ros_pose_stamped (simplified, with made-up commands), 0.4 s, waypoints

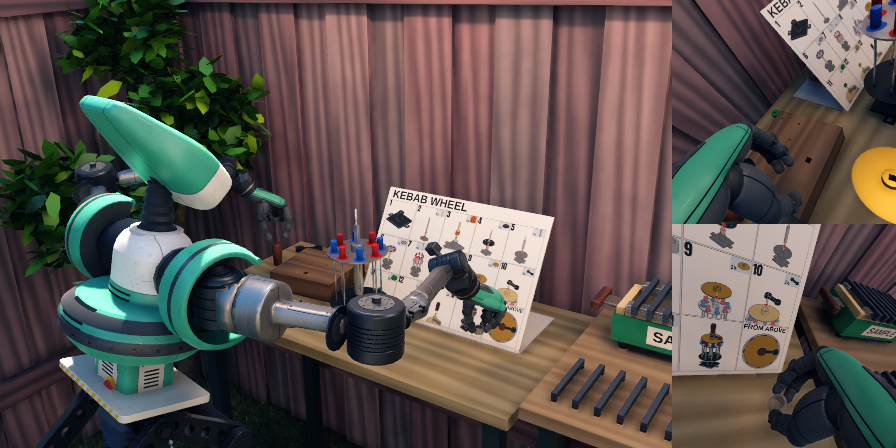R 618 -375 98, 8 18 -98, 92 -38 1, 15, tips 15 31 124, 24 62 125, 6 60 125, -10 40 57, -21 41 52. L 543 241 174, -6 -16 -98, -94 33 0, 28, tips 15 -25 124, 23 -68 125, 6 -68 125, -10 -40 66, -22 -39 59. Base. Camera -529 -1230 888, 61 70 -36, 74 -67 -5
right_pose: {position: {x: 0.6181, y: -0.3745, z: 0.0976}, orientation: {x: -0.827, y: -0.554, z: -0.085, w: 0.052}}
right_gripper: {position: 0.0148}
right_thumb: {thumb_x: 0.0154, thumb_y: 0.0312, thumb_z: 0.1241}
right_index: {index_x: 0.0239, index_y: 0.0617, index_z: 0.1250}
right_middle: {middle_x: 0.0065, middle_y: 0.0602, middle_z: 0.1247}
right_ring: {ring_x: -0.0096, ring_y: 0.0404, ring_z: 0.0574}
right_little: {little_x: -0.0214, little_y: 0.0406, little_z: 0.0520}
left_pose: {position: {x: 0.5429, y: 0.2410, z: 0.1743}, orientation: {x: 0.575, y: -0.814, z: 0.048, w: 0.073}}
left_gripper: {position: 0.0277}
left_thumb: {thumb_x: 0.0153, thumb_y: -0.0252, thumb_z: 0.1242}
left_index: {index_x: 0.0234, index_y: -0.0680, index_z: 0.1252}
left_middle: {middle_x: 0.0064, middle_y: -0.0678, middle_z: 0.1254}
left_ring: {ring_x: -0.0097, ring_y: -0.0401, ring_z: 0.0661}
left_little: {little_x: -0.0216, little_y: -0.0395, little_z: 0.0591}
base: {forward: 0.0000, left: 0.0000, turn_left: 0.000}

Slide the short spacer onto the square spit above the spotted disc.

right_pose: {position: {x: 0.6023, y: -0.2967, z: 0.1650}, orientation: {x: -0.826, y: -0.554, z: -0.084, w: 0.054}}
right_gripper: {position: 0.0002}
right_thumb: {thumb_x: 0.0163, thumb_y: 0.0418, thumb_z: 0.1210}
right_index: {index_x: 0.0230, index_y: 0.0565, index_z: 0.1238}
right_middle: {middle_x: 0.0057, middle_y: 0.0551, middle_z: 0.1227}
right_ring: {ring_x: -0.0106, ring_y: 0.0416, ring_z: 0.0562}
right_little: {little_x: -0.0216, little_y: 0.0420, little_z: 0.0507}
left_pose: {position: {x: 0.5428, y: 0.2407, z: 0.1745}, orientation: {x: 0.575, y: -0.814, z: 0.048, w: 0.072}}
left_gripper: {position: 0.0272}
left_thumb: {thumb_x: 0.0154, thumb_y: -0.0259, thumb_z: 0.1247}
left_index: {index_x: 0.0228, index_y: -0.0675, index_z: 0.1252}
left_middle: {middle_x: 0.0049, middle_y: -0.0677, middle_z: 0.1252}
left_ring: {ring_x: -0.0100, ring_y: -0.0403, ring_z: 0.0656}
left_little: {little_x: -0.0213, little_y: -0.0395, little_z: 0.0580}
base: {forward: 0.0001, left: 0.0004, turn_left: 0.000}
